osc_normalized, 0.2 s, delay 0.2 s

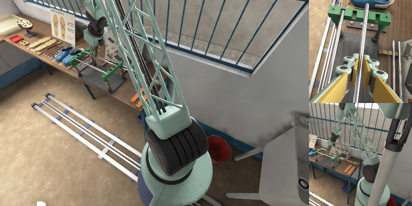R 869 -393 244, 52 -2 -85, -2 -100 1, 11. Base. Camera 17 147 843, 29 -50 -81, -86 -50 0

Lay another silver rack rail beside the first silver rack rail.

[0.002, 0.027, -0.036, 0.000, 0.000, 0.000, 1.00, 0.000, 0.000, 0.000]
